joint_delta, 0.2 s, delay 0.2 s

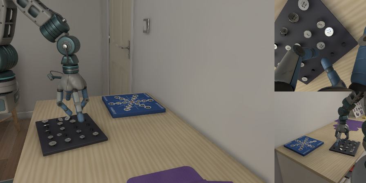R joints 60 -36 8 134 0 38 -28, 401 -254 70, 1 0 -100, 100 9 1, 13, tips 0 -16 157, 124 0 138, 0 16 157, -125 0 138. Torso joints 547. Base. Camera 321 -1077 403, 38 88 -29, 92 -39 3

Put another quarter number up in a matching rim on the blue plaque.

R509496494508502502493501t500499501i500500500m500500500r500500500 B500500500
